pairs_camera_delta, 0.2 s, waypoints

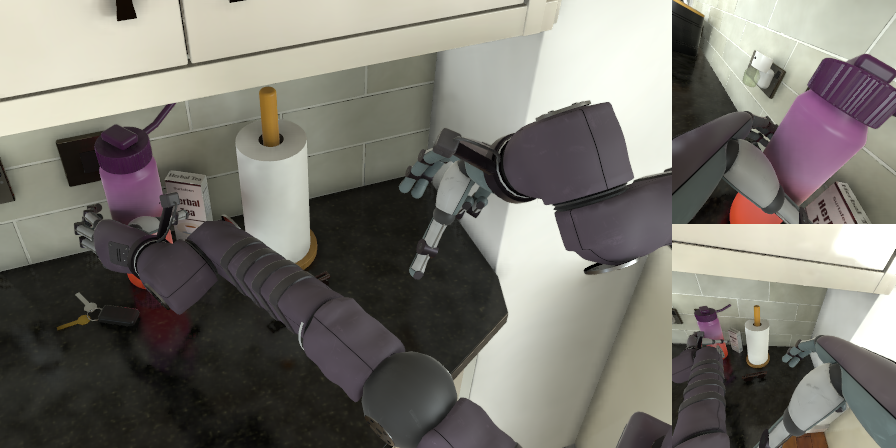R 89 1 851, -46 64 62, 4 -68 73, 114, tips 15 -25 137, 24 109 140, 6 110 141, -9 32 70, -22 31 62. L -310 -16 1202, 2 -31 95, 100 3 -1, 114, tips 15 26 137, 21 -110 140, 4 -110 141, -13 -110 136, -28 -110 119. Camera 934, 0 -73 -68

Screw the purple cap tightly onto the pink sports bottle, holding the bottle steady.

R: position x=+0 y=+0 z=+0 rotation rx=+0.0 ry=+0.3 rz=+0.1 thumb thumb_x=+0 thumb_y=+0 thumb_z=+0 index index_x=+0 index_y=+0 index_z=+0 middle middle_x=+0 middle_y=+0 middle_z=-1 ring ring_x=+0 ring_y=+0 ring_z=+0 little little_x=+0 little_y=+0 little_z=-1 | L: position x=-1 y=+18 z=-30 rotation rx=+0.1 ry=+0.4 rz=-0.3 thumb thumb_x=+0 thumb_y=+0 thumb_z=+0 index index_x=+0 index_y=+0 index_z=+0 middle middle_x=+0 middle_y=+0 middle_z=+0 ring ring_x=+0 ring_y=+0 ring_z=+1 little little_x=+0 little_y=-2 little_z=-1
